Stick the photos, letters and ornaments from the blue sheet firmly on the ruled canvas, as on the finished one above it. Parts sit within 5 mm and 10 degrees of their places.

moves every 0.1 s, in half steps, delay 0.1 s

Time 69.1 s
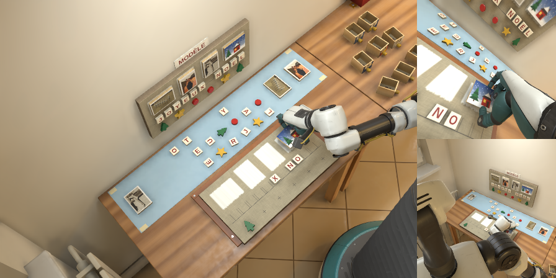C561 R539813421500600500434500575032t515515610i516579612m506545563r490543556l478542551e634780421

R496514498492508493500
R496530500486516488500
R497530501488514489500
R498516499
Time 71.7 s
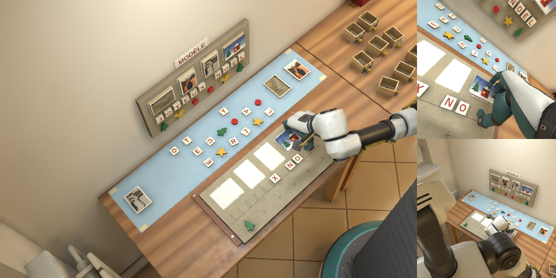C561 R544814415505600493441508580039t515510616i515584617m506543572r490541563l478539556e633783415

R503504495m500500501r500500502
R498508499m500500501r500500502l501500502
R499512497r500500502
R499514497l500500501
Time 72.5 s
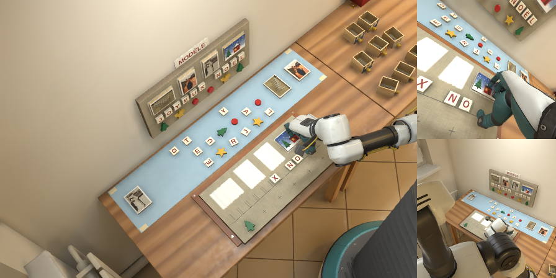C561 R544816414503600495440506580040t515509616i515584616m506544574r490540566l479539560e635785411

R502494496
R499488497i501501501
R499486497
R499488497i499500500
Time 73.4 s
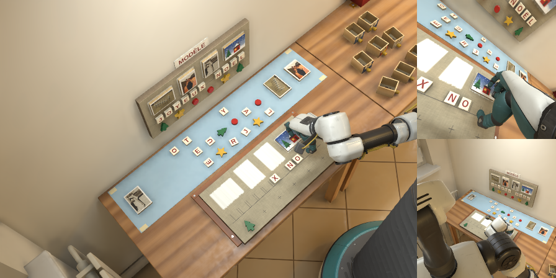C561 R545814414505600493440508580041t515509616i515585618m506544574r490540566l479539560e634784412

R460462519502490501500t500507499i501494499m500500498r500500498l500501498
R439470533502482501500t500501495i500499495m499500500r499500500l501500500
R416482545504472502500t500500494i500499492m500500501r500500501
R403492552504464505500t500499495i500501495m500500501r500500501l500500501
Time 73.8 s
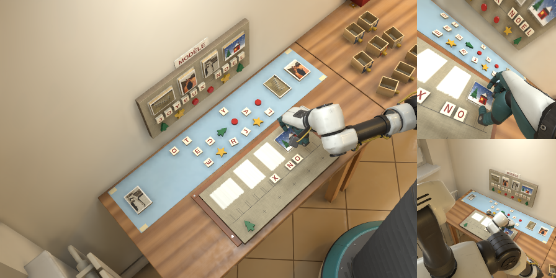C561 R537808418504600494435507576028t516517612i516577613m506544573r490540565l479539558e627780420

R395504554504460505500t500502499i500498499
R395512554504458505500t501505499i501497499m500500499
R398522553503458506500t501509498i501492497m500500497r500500497l500500498
R404526550503460506500t500501499i500498499m500499500r500499500l501500500
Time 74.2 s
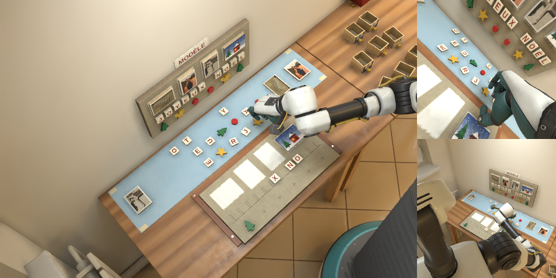C561 R517809429504600498418504556026t516519607i516575608m506544574r490540566l478539559e615774427

R417532543503468506500t500498500i500501501m500500501r500500501
R433534534502476505500l500500501
R456536522501486503500
R475530512501492503500
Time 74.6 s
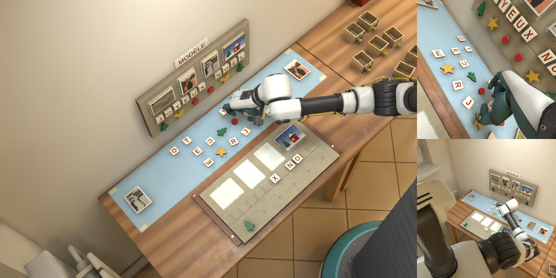C561 R500816439501600500407501537024t516520606i517574607m506543574r490540566l479539559e603772423

R492520502
hold
hold
hold
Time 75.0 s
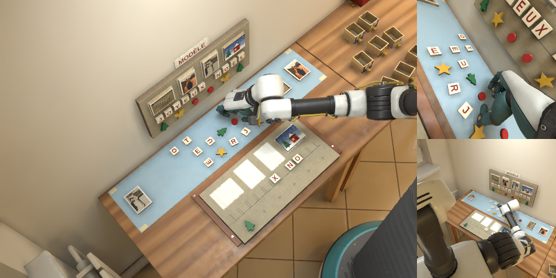C561 R496820441500600500406500533025t516519606i517575608m506544574r490540566l478539559e599772420

hold
R499508497t500504500i500495500
R497516494
R497518494i500495500
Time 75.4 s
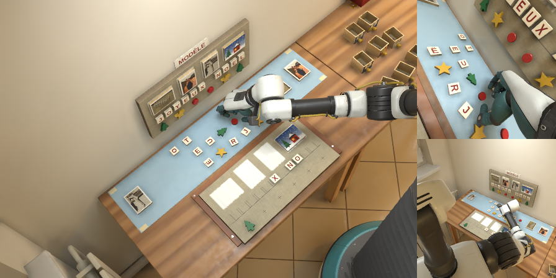C561 R496821441500600500406500533024t516520606i517574608m506544574r490540566l478539559e599773420

R497508496i501495500
R501504498t501502500i501495500
Rt501503500i501495500
Rt501503500i501495500
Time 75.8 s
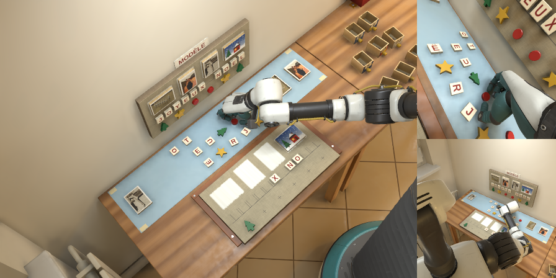C561 R495824440500600500406500533016t517524606i518567608m506544574r490540566l478539559e598773418

R503498499t500504500i500495500
Ri499500500
Rt500504500
Rt500504500
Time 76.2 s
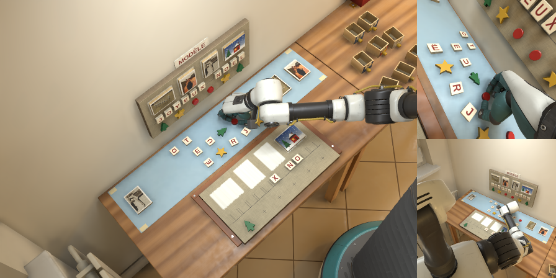C561 R495824440500600500406500533010t517528606i518563608m506544574r490540566l478539559e598773418

Rt500504500
Rt500503500
Rt500499500i500499500
R501494498t501501499i501496499m500500499r500500499
R501490498t501502498i501495498m500500497r500500497l501500498
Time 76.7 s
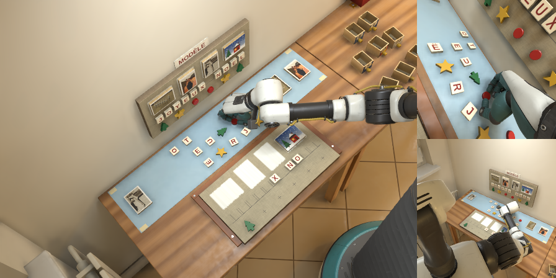C561 R496824440500600500406500533008t517532606i517565608m506544574r490540566l478539559e598773418

R501486498
R504482497t500504498i501495498m500500497r500500497l501500497
R505470491500496500500t500503499i501497499m500500497r500500497
R511456481500492500500i500497499m500500497r500500497l500500498
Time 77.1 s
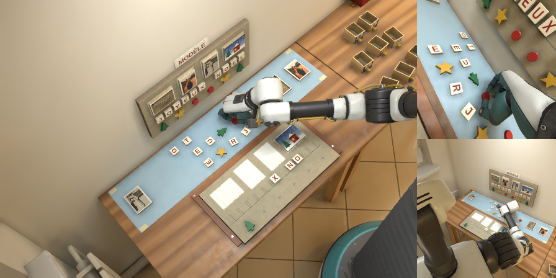C561 R496822440500600500406500533008t518531606i518563608m506544571r490540563l479539557e598773418

R522446455500484500500m500500497l500501498
R534448430500474500500r500501498
R544456403500460500500l500501499
R551466391500450500500t500504498m500500499l500501499
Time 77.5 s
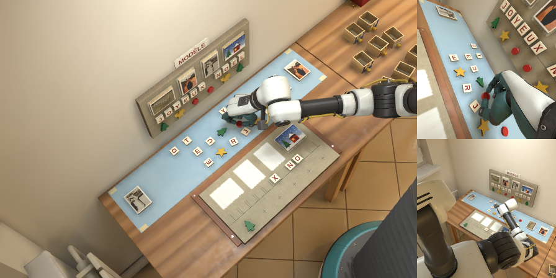C561 R500813430500600500402500520008t518531606i518563608m506544567r490541560l479540555e603773422

R554476381500442500500t500505498i501496498m500501498r500501498l500501498
R554484381498440499500i501495498m500501497
R556492378498436499500t500506498r500501498l500501498
R555498379498436499500i501494497m500500498r499501498
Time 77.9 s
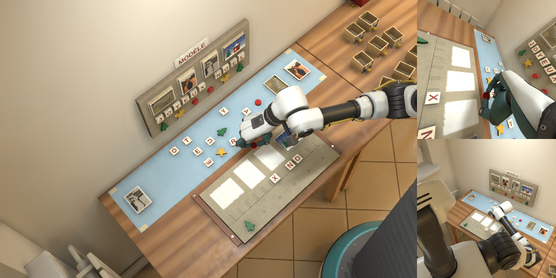C561 R511809407500600501402500481008t518531606i518563608m506545565r490542558l478541553e612775423

R555506379498440499500t500506497
R550510384498446499500t500507497i501493497l500500499
R546516395500456500500t500506498i501494498r500501499
R539518412500466500500t500506497
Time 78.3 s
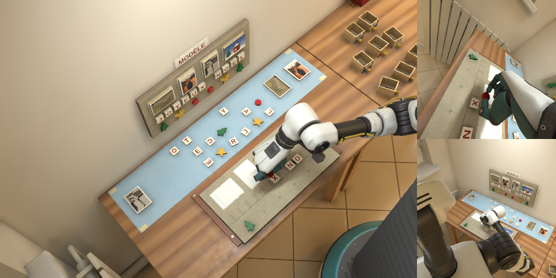C561 R521810384500600500417500445008t518531606i518563608m506545563r490542557l478542551e615782414

R529524438498480499500t500504498i501496498
R518524459498488499500t500503498i501497498m500500501r500500501l501499501
R509516480m500500502r500499502l501499502
Ri500497499
